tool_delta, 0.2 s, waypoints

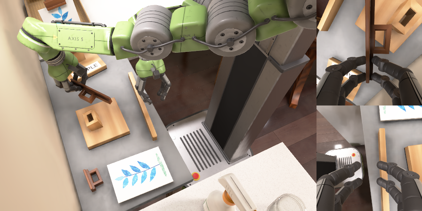R -12 733 540, 12 92 -36, -95 -1 -32, 29, tips 18 -23 147, 18 22 146, -18 22 146, -18 -22 146. L -279 697 570, 12 98 17, -51 21 -84, 7, tips 18 12 146, 18 -11 144, -18 -10 144, -18 12 145. Base. Camera 815, 0 83 56, 100 0 0

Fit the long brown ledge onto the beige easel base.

R500500500500500500500t500500500i500500500m500500500r500500500 L521508494499506527493t500466478i500540472m500539473r500456466 B500500500
